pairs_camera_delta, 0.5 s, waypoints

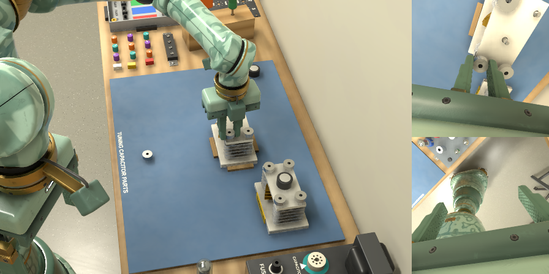R -178 115 654, 0 68 73, -30 70 -65, 110. L 51 -11 1239, 0 68 73, 96 -21 20, 22. Base. Camera 1864, 0 -68 -73

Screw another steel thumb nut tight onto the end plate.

R: position x=+0 y=+0 z=+0 rotation rx=-0.1 ry=+0.1 rz=-0.1 | L: position x=+1 y=+1 z=+0 rotation rx=+0.0 ry=-21.3 rz=-22.8 grip=+12 | base forward=+0 left=+0 turn_left=+0.0
